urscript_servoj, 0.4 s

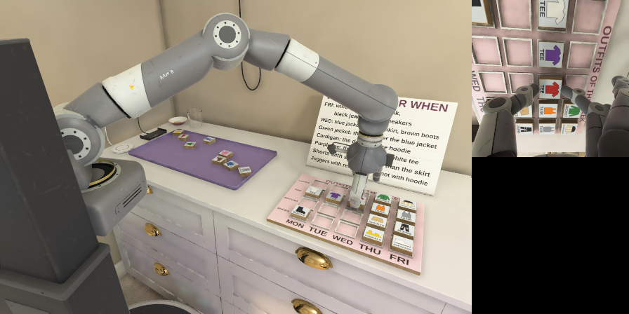R joints 51 60 -28 64 9 72 -84, 366 -640 48, 4 0 -100, 96 -28 4, 41, tips 0 -33 176, 30 115 164, 0 31 178, -30 116 164. Torso joints 732. Base. Camera -382 -500 533, 85 26 -45, 27 -96 -4
servoj([0.8901, 1.0527, -0.4806, 1.1114, 0.1650, 1.2636, -1.4667])
rq_move(187)
set_thumb([0.000, -0.033, 0.176])
set_index([0.030, 0.115, 0.164])
set_middle([0.000, 0.031, 0.178])
set_ring([-0.030, 0.116, 0.164])
set_torso([0.732])
set_base([0.000, 0.000, 0.0000])

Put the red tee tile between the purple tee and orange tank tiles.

servoj([0.8936, 1.0654, -0.4762, 1.1078, 0.1713, 1.2523, -1.4646])
rq_move(212)
set_thumb([0.000, -0.032, 0.176])
set_middle([0.000, 0.027, 0.177])
set_base([0.000, 0.000, -0.0004])
